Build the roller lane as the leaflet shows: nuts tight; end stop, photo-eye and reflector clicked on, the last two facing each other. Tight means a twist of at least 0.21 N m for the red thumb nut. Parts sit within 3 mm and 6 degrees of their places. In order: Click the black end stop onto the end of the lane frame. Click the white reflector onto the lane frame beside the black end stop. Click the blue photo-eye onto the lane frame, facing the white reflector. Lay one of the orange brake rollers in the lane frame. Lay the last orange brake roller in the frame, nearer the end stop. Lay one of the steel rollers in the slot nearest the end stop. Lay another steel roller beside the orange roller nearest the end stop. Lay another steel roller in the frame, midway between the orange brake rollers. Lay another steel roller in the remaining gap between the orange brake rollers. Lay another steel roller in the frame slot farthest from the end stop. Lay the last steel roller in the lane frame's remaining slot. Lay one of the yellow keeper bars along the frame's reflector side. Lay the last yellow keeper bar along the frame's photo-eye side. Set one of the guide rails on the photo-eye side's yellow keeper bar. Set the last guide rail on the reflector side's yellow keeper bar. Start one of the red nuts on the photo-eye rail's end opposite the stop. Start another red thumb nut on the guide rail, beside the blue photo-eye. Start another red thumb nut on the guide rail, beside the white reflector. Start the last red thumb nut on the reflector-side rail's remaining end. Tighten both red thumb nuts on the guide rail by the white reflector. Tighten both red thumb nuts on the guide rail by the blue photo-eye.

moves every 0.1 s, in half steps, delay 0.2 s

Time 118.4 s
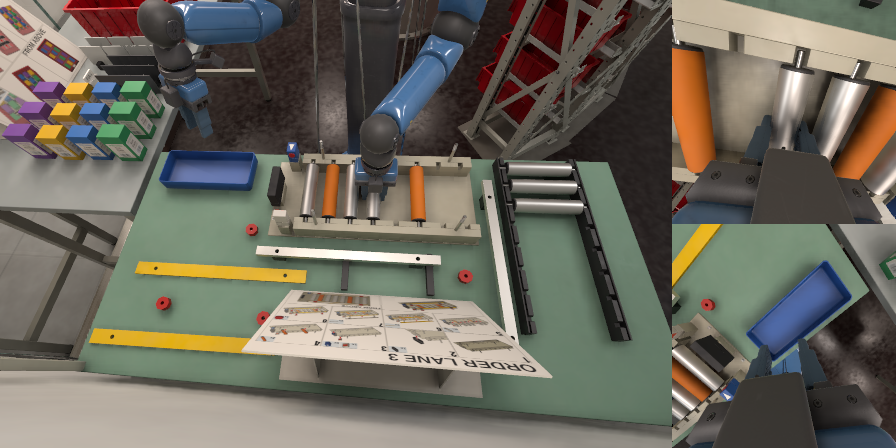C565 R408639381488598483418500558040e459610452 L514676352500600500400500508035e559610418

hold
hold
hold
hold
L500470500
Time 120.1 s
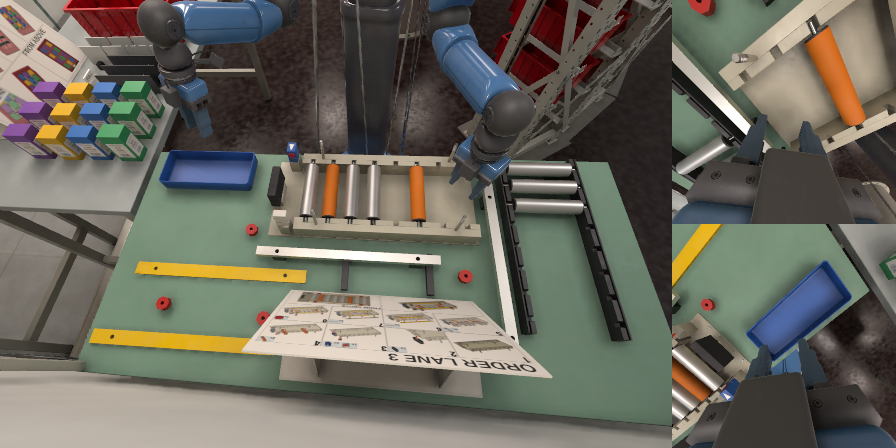C565 R408639381488598483418500558040e459610452 L574660346499600500443499582047e555610423

L639484485500558497500
L639486485500558497500
L632494486500556497500
L599518489500542497500
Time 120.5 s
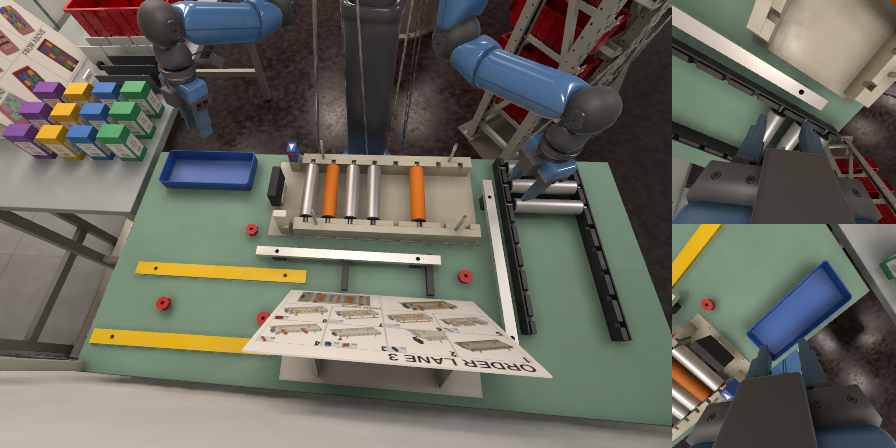C565 R408639381488598483418500558040e459610452 L605657342499600500485500599047e561610408

L562540494500526497500
L530536497500514497500
L510520499
L501508501
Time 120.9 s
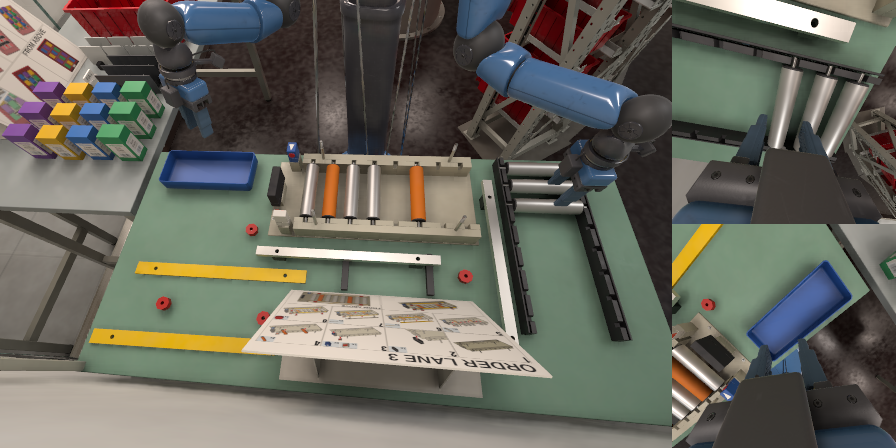C565 R409639381488598483418500558040e459610452 L620664341500600500508500600047e568609401

hold
hold
hold
hold
L500520500
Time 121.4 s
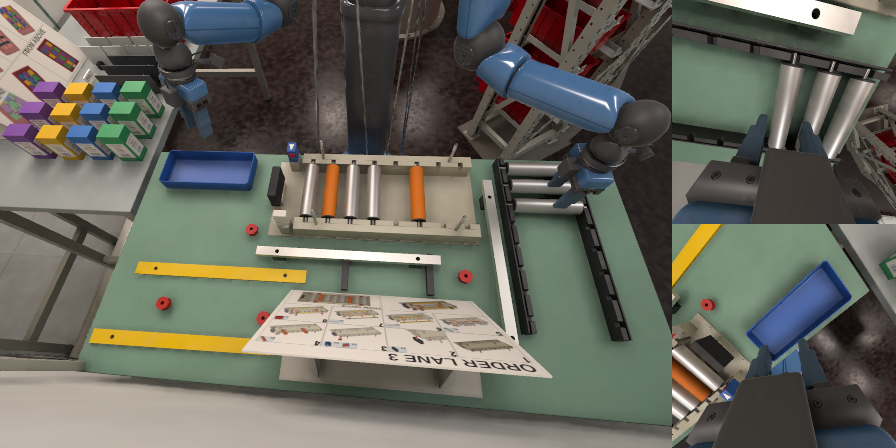C565 R408639381488598483418500558040e459610452 L620664341500600500508500600047e568609402

L500540500
L499548501
L500548500499500501500
L500544500
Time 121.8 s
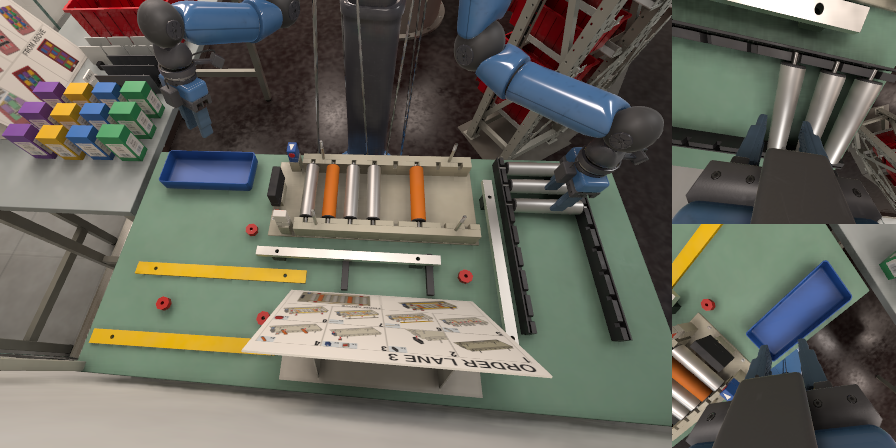C565 R408639381488598483418500558040e459610452 L620670341500600500508500600047e568609402

L500536500
L500520500
hold
hold
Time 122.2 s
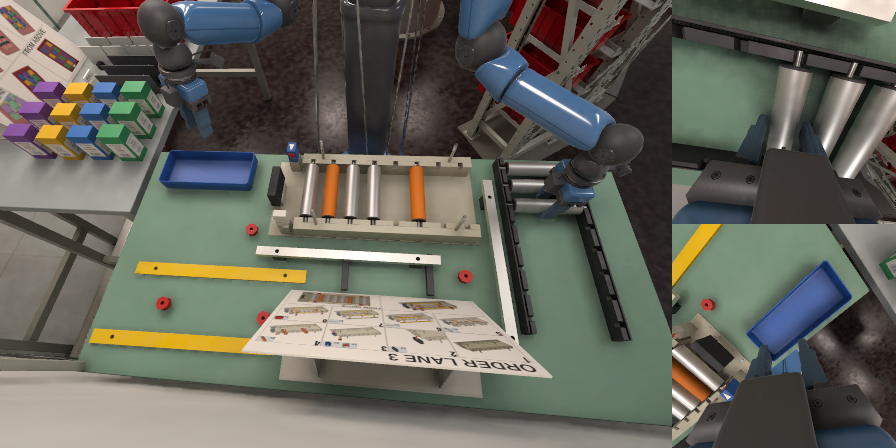C565 R409639381488598483418500558040e459610452 L620679341499600500508500600047e569608401

L499500501500500500478
hold
L500500500
hold
hold
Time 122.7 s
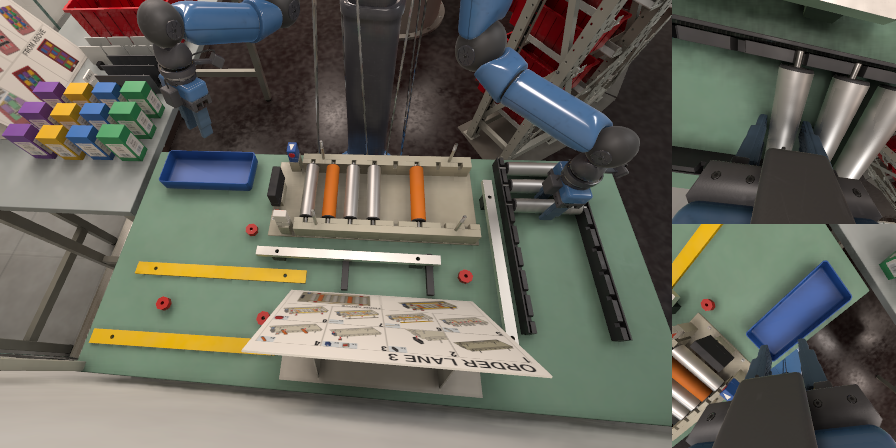C565 R408639381488598483418500558040e459610452 L620679341500600500508500600039e569608401

hold
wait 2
L500474500
L497446500500498500500
L477422502500490500500
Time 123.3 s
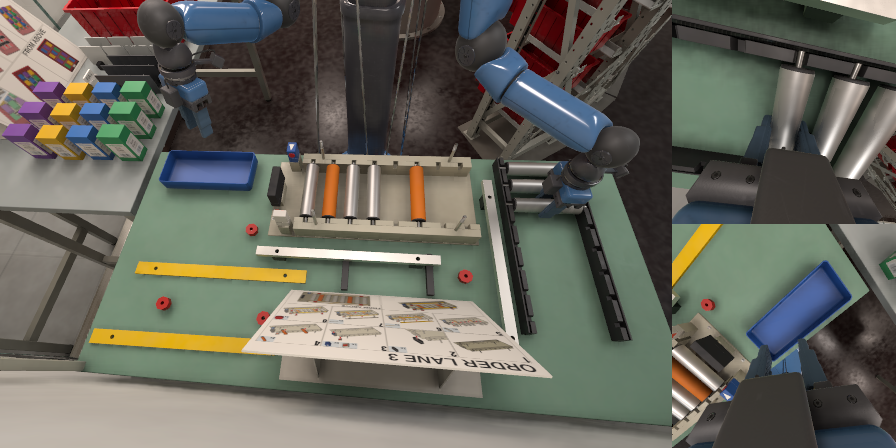C565 R408639381488598483418500558040e459610452 L620677341500600500508500600035e568609401

L453412505500480500500
L416432510499466499500
L385464512499452499500
L372484512500446500500
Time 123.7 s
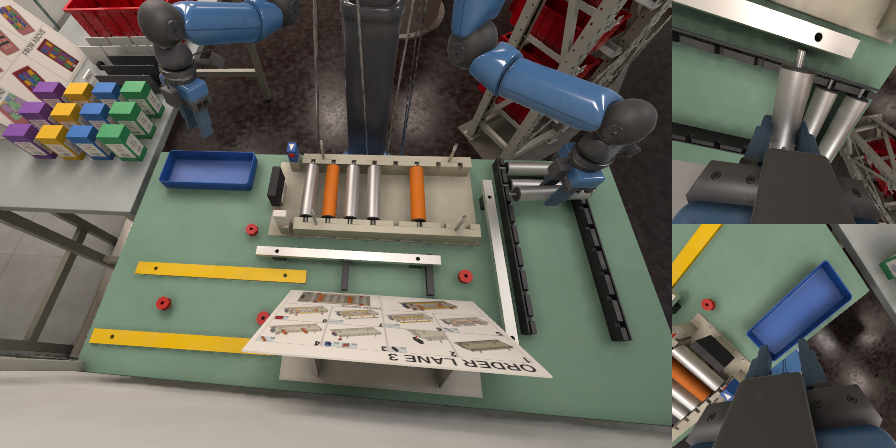C565 R409639381488598483418500558040e459610452 L610661342501600499492501600035e562610407

L371492514499444501500
L371494514499440501500
L371496514500438503500
L371496517500438503500
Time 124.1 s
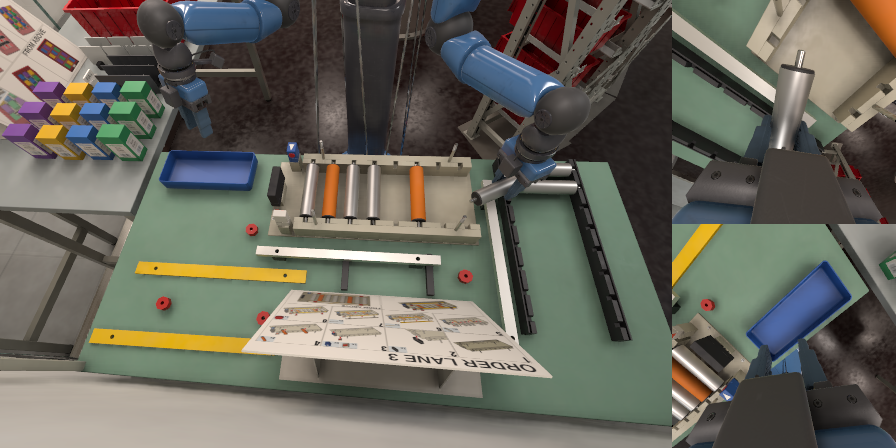C565 R408639381488598483418500558040e459610452 L581658344503600499450502587035e555610420

L371496519500436503500
L372494518500434503500
L375494518501434504500
L378502518500434506500
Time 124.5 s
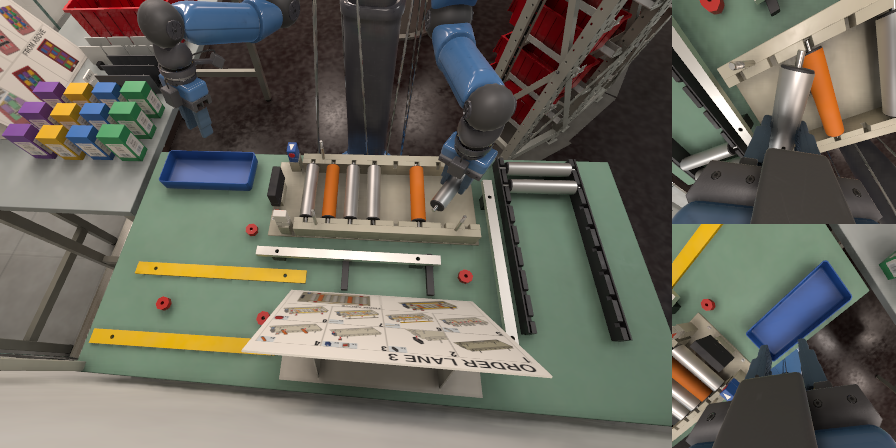C565 R408639381488598483418500558040e459610452 L553657348503600499415503553035e558610427

L383516519500436506500
L419536513500454503500
L459550506500476503500
L486542502
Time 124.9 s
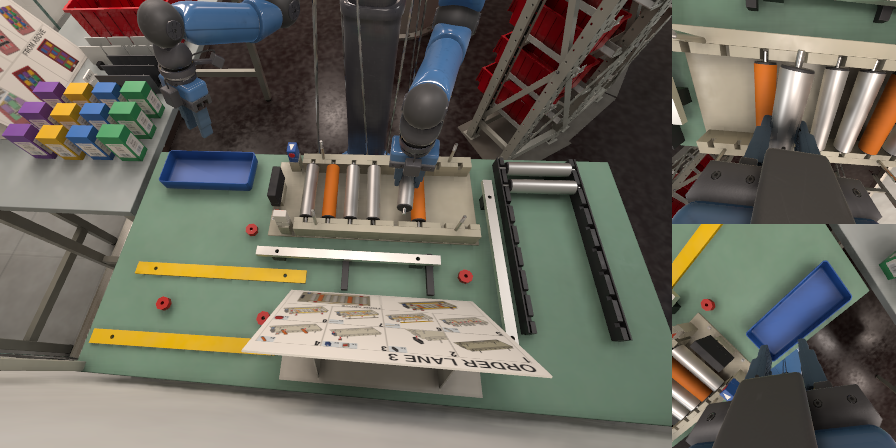C565 R408639381488598483418500558040e459610452 L529661351501600500401501512035e561610424

L497522500
L500508500
hold
hold
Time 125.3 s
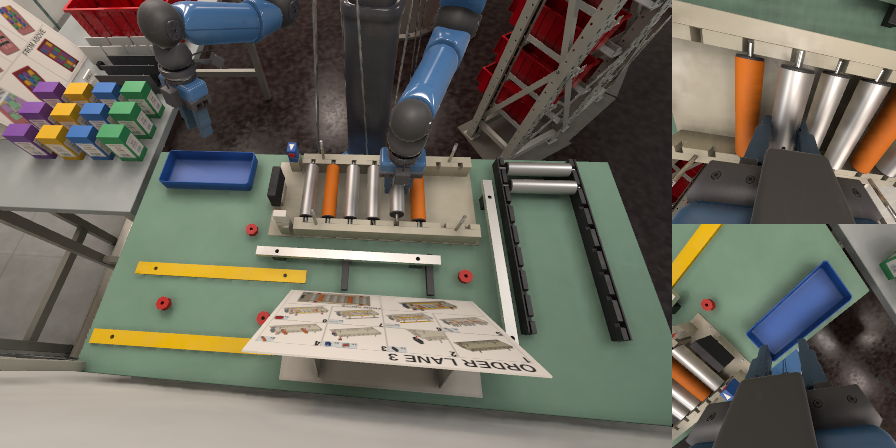C565 R409639381488598483418500558040e459610452 L527667351500600500400500508035e561610424

L500512500
L501524499
L503526500
L501524501
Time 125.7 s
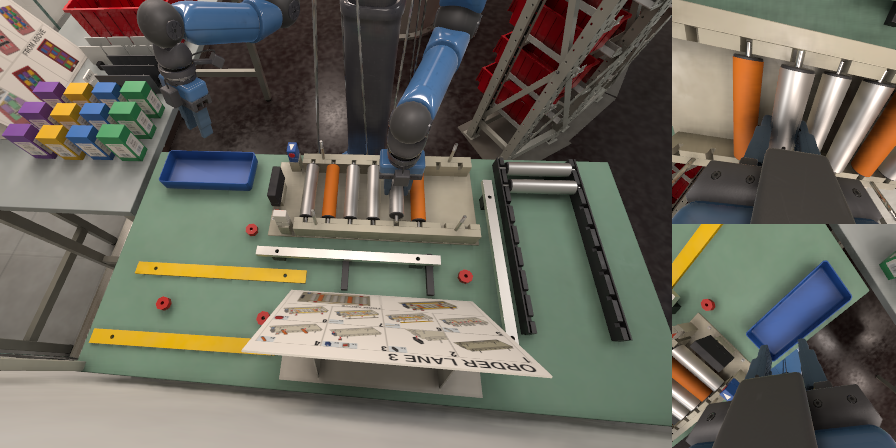C565 R408639381488598483418500558040e459610452 L528670351500600500400500508035e561610424

L501522501
L500520500
L500512500
hold
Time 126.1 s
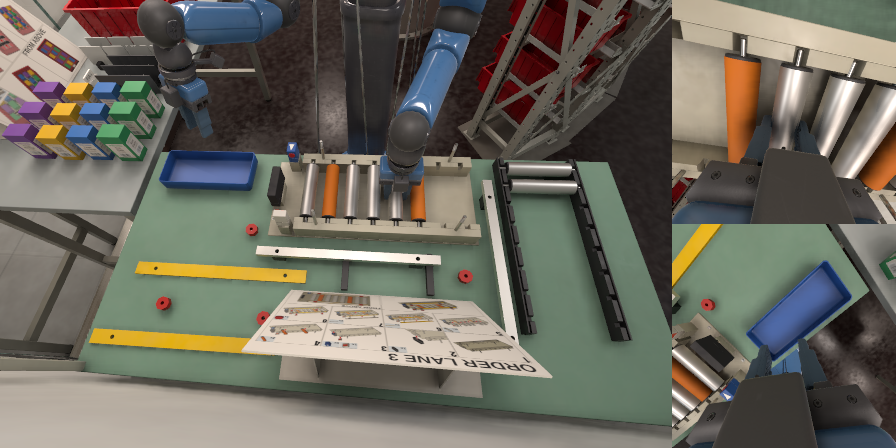C565 R408639381488598483418500558040e459610452 L528675351500600500400500508035e561610424

hold
hold
L500500500500500500514
L500500500500500500512
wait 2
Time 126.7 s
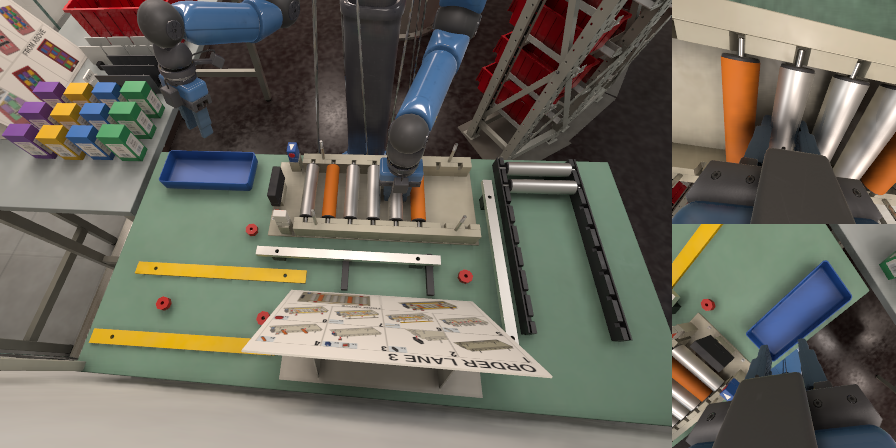C565 R408639381488598483418500558040e459610452 L528676351500600500400500508036e561610424

hold
L500498500
hold
hold
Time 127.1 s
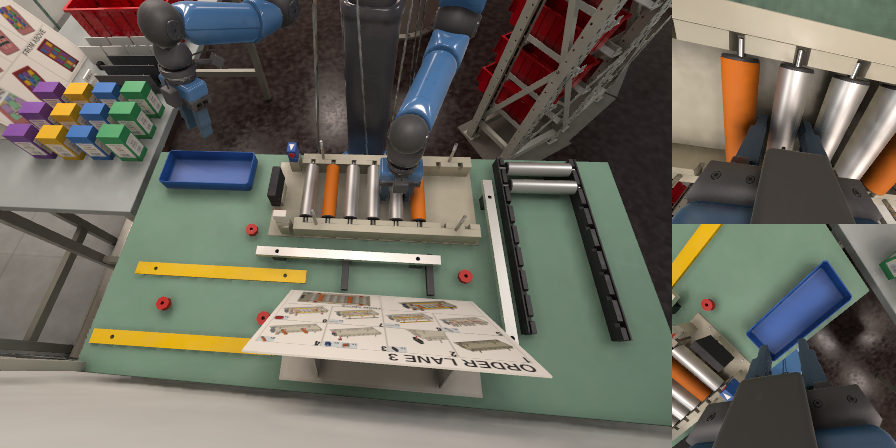C565 R408639381488598483418500558040e459610452 L528676351500600500400500508047e561610424

hold
hold
hold
hold
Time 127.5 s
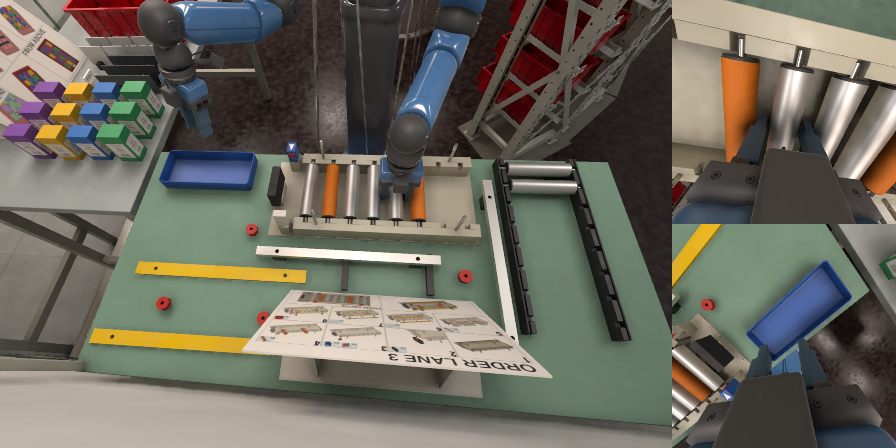C565 R408639381488598483418500558040e459610452 L528676351500600500400500508047e561610424

L500482500
L500464500
L503450497
L506446495
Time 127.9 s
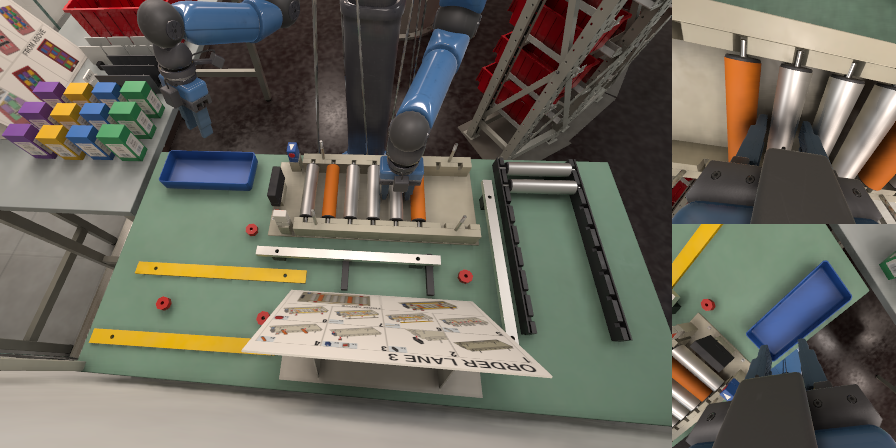C565 R408639381488598483418500558040e459610452 L528672351500600500400500508047e561610424

L512458489
L515474486
L510488490
L503496497
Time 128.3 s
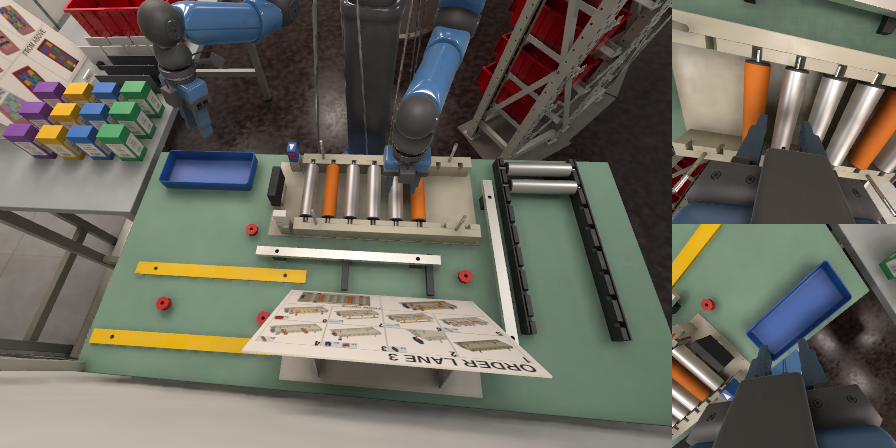C565 R408639381488598483418500558040e459610452 L530663349500600500400500508047e560610423

hold
hold
B500499501
B500496507
B499490519
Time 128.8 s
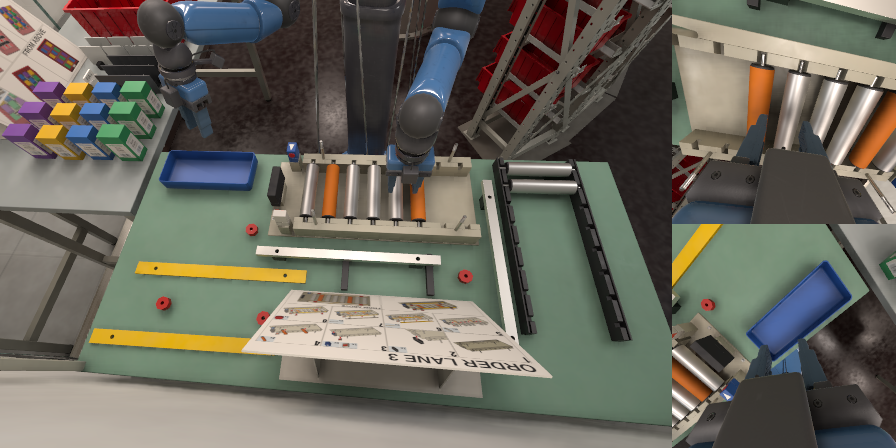C565 R408639381488598483418500558040e459610452 L530662349500600500400500508047e560610423

B499484534
B499478546
B498472556
B498468564
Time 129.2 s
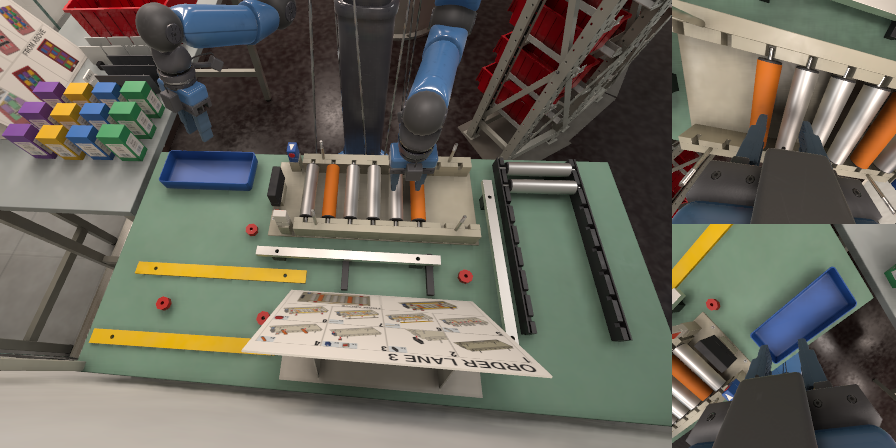C565 R409639374489598482414500551040e452610449 L534662352500600500400500500047e556610430

B499466569
B499466571
B499466570
B499468566
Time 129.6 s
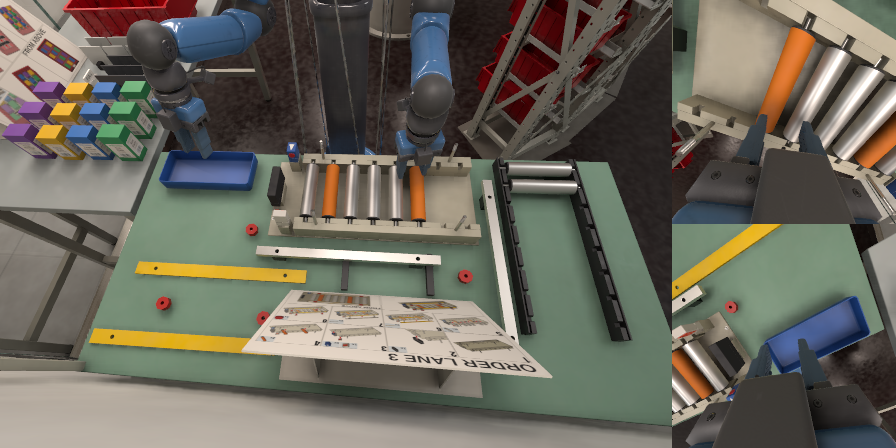C565 R412639360493598480406500533040e439610441 L538662363500600500402500480047e544610444

B499471560
B499476551
B499481539
B499488526
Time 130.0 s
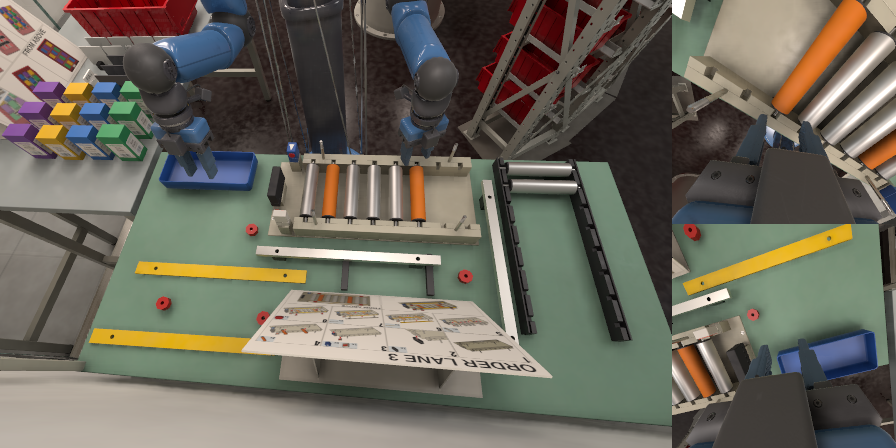C565 R418639346497598480401500514040e429610431 L541662373500600500408500461047e532610454

B499495512
hold
hold
hold
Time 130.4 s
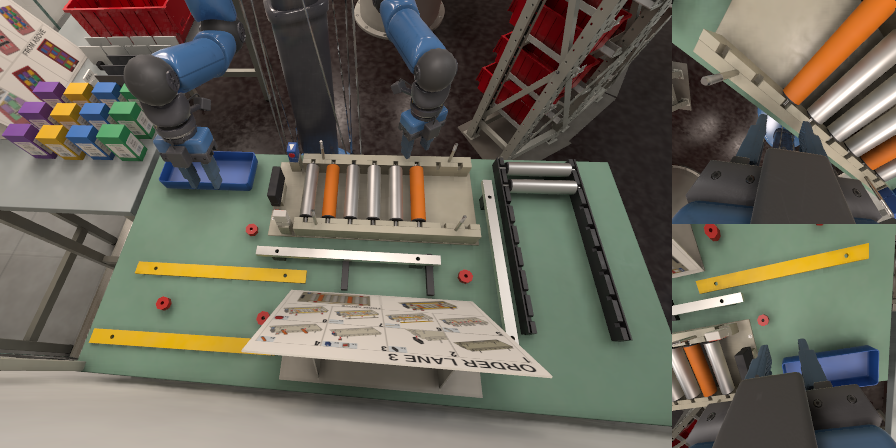C565 R420639341499598480400500507040e427610428 L541662377500600500411500455047e529610456

hold
hold
L524496511500492500500
L557494523500480500500
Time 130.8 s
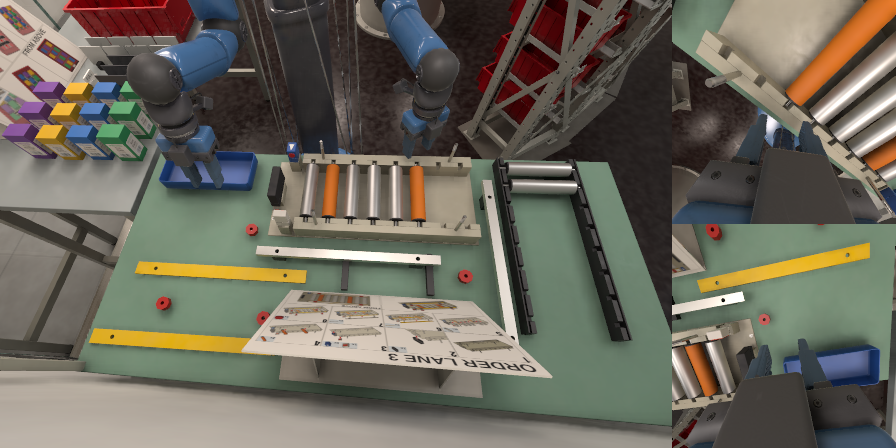C565 R421639342499598480400500507040e427610428 L542662377500600500411500455047e529610456

L589492534500470500500
L613490542500462500500
L627490537501456499500
L634488523501452499500
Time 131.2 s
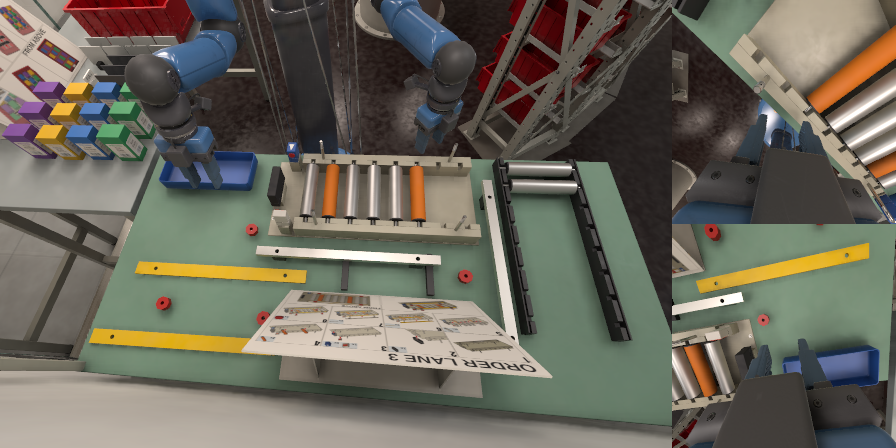C565 R421639342499598480400500507040e427610428 L557661383500600499420499440047e526610456

L634488503501450499500
L636488485501450499500
L633486464501452499500
L629488448501452499500
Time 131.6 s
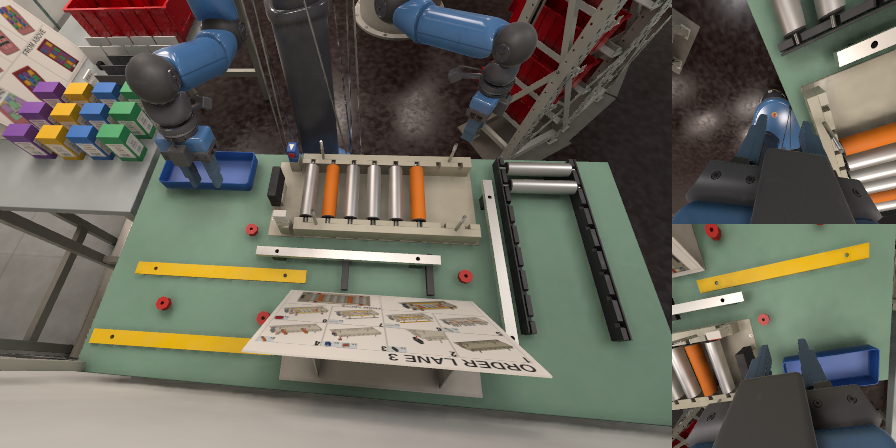C565 R421639342499598479400500507040e427610428 L586658387499600499447499415047e535610443

L623492435500454497500
L609500429500458497500
L578520443501470499500
L548538463500482497500
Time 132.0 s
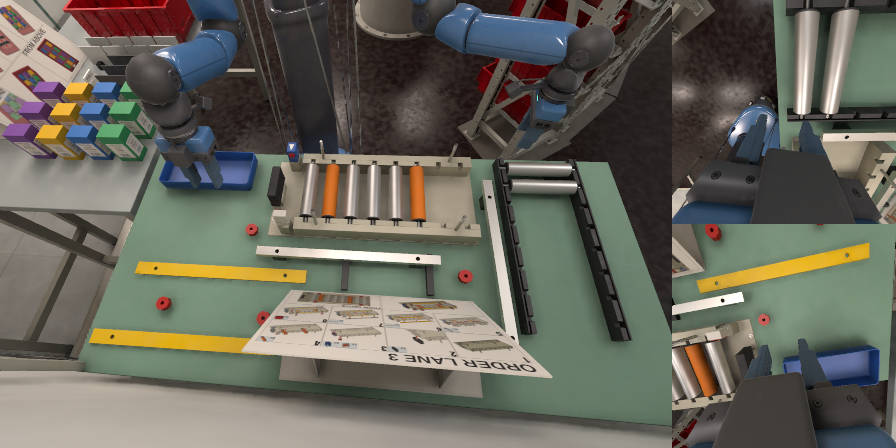C565 R421639342499598480400500507040e427610428 L614657375499600500480500402047e556604425

L522534482
L506520495499498499500
hold
hold
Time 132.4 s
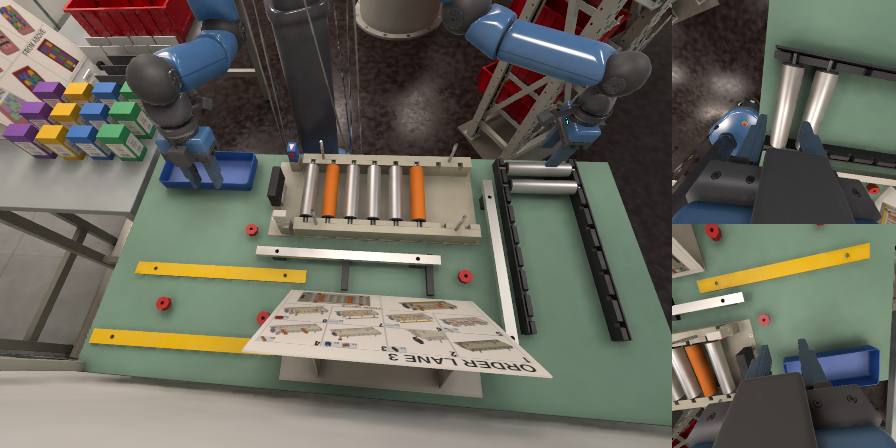C565 R421639341499598480400500507040e427610428 L623663369500600500491500400047e562600420

hold
L499502499
L499504499
L497520500
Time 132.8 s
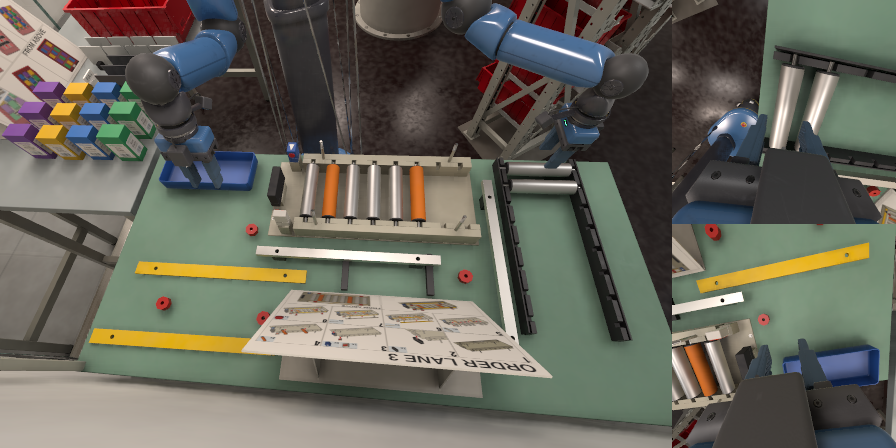C565 R421639342499598480400500507040e427610428 L623664369500600500492500400047e562600420

L496538501500498500500
L497548500
L499550499500500500500
L500544500
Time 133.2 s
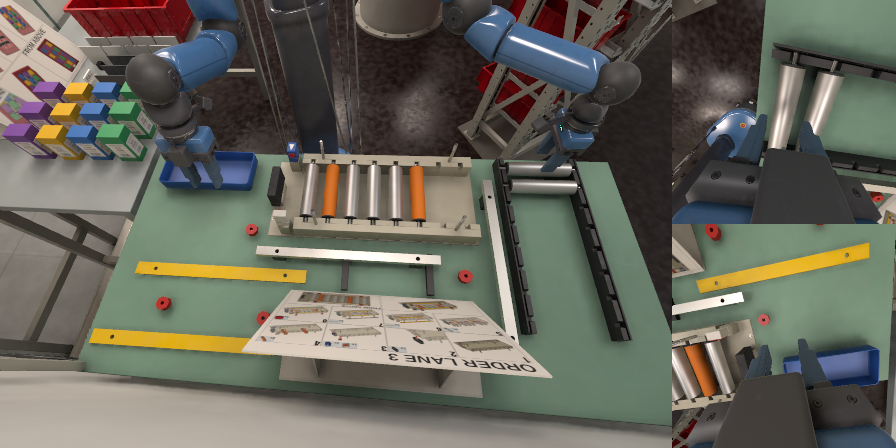C565 R421639342499598480400500507040e427610428 L622670369500600500492500400047e563600420

L500536500
L500520500
hold
hold
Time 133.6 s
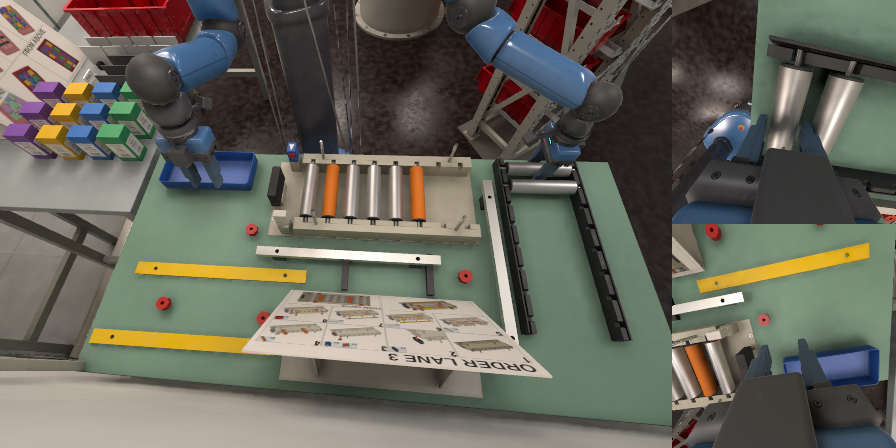C565 R421639341499598480400500507040e427610428 L622679368500600500492500400047e564599418

hold
hold
L501500501
hold
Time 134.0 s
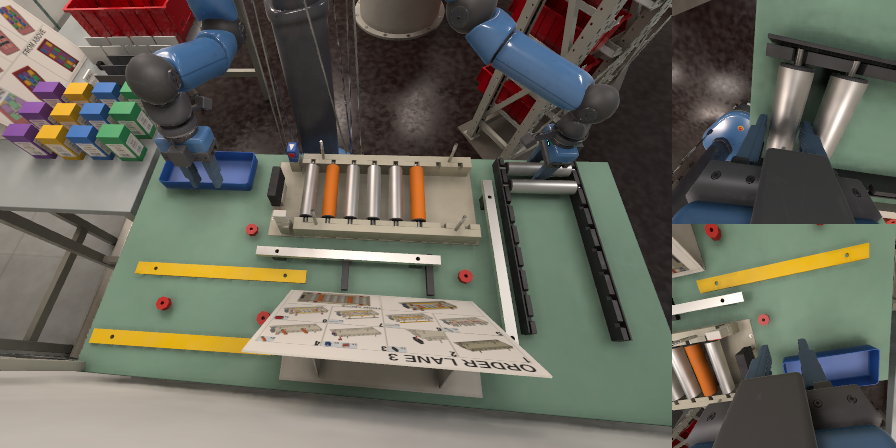C565 R421639342499598480400500507040e427610428 L622680368500600500492500400047e564599418

L501500501
hold
hold
hold
L500500500500500500478
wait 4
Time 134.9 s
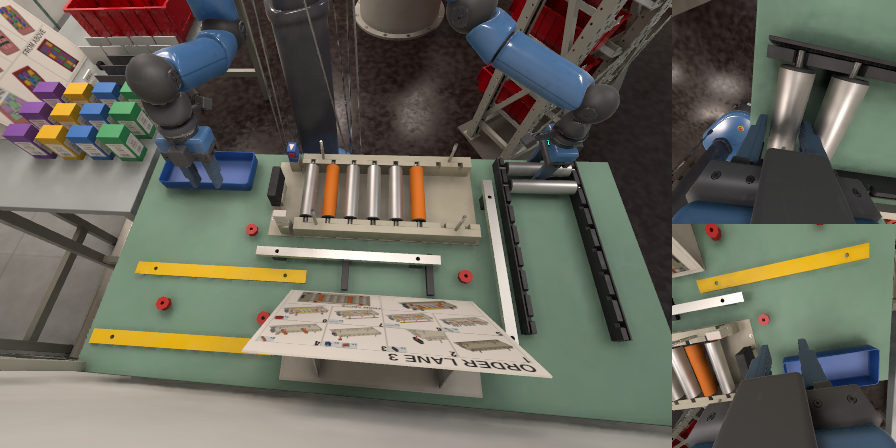C565 R421639342499598480400500507040e427610428 L623680369500600500492500400047e564599418

hold
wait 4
L500472500
L497440500500502500500
L482414492500516500500
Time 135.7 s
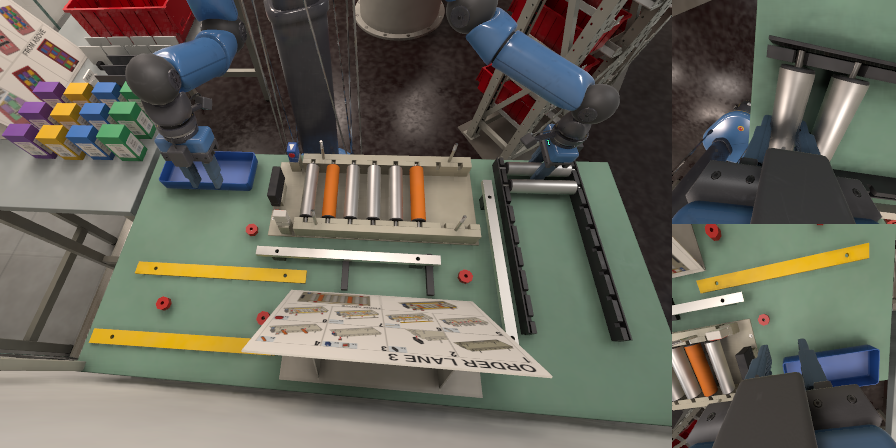C565 R421639342499598480400500507040e427610428 L623679369500600500492500400035e564599419

L461400484500534500500
L430420475500558500500
L405450466501578501500
L394464459501588501500
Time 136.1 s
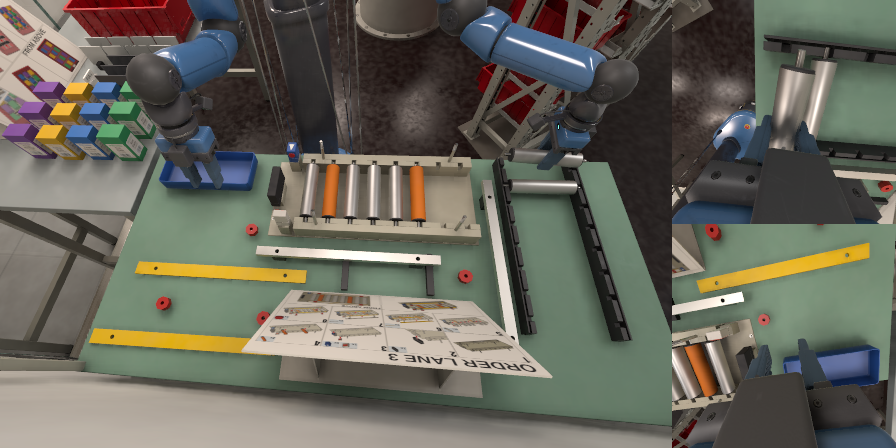C565 R421639342499598480400500507040e427610428 L617660366501600500474500404035e557602422

L395462458501590501500
L395460461501590501500
L395458461500590500500
L394462459499590501500
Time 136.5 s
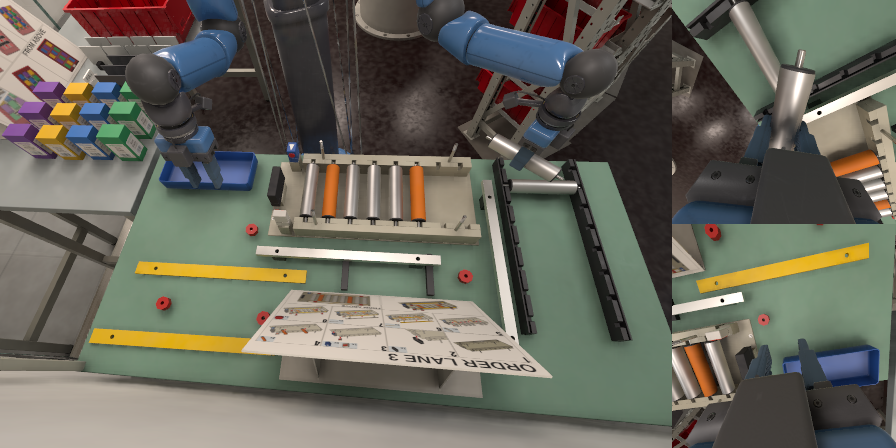C565 R421639341499598480400500507040e427610428 L594652357500600500420501440035e547605422

L399478462500584503500
L432538474501558501500
L466594487500528500500
L489600497499510501500
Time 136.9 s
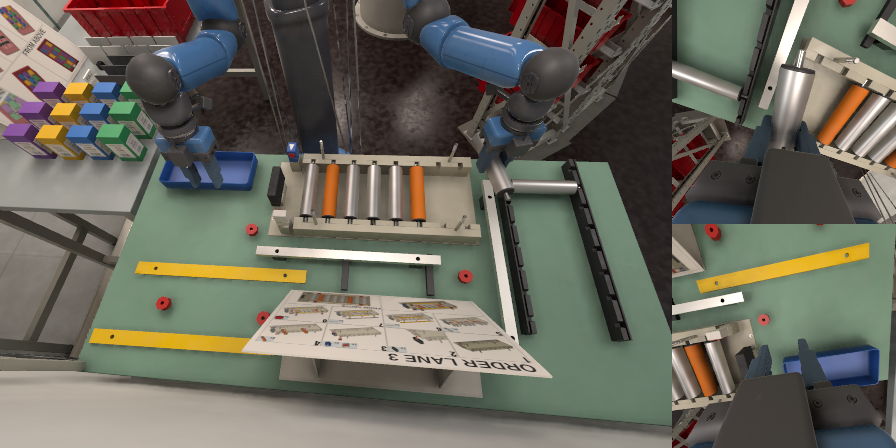C565 R421639342499598480400500507040e427610428 L572647349500600500400500500035e541606421

L499578499499504501500
L500548500
L499522501
L499506501
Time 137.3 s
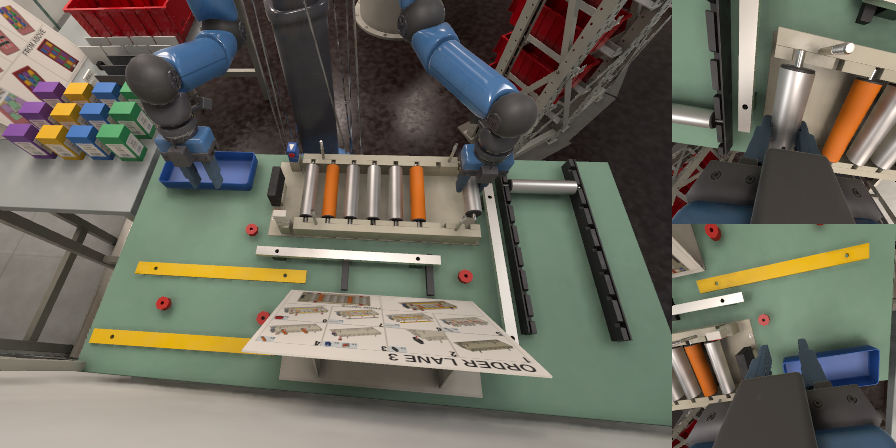C565 R421639341499598480400500507040e427610428 L570666348500600501400500508035e540606422

hold
hold
hold
L499512499
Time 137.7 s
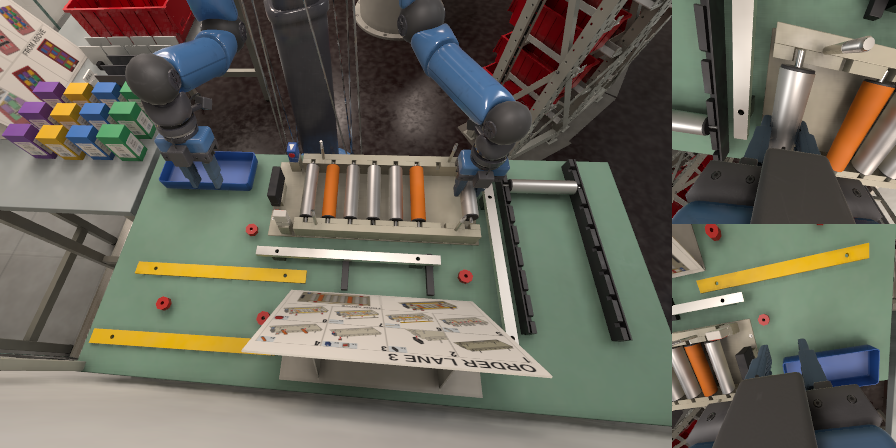C565 R421639342499598480400500507040e427610428 L570668348500600500400500508035e540606422

L499524499
L499524499499500499500
L497522500
L499522501
